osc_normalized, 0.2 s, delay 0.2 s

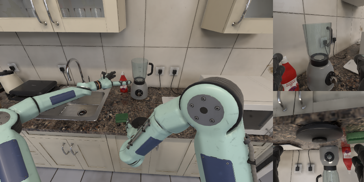R 542 3 958, 87 -12 -48, 17 98 8, 152, tips 0 -92 177, 15 90 178, -15 90 178. L 827 168 1149, 74 -66 -9, -67 -74 0, 152, tips 0 92 177, 15 -91 178, -15 -91 178. Camera 58 5 1553, 83 5 -56, 6 -100 0

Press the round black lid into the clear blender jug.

[0.071, -0.005, -0.077, 0.000, 0.000, 0.000, -1.00, 0.000, 0.000, 0.000, 0.000, 0.000, 0.000, 0.000, 0.000, 0.000, 0.000, 0.000, 0.000, 0.000, 0.000, 0.000, -1.00, 0.000, 0.000, 0.000, 0.000, 0.000, 0.000, 0.000, 0.000, 0.000]
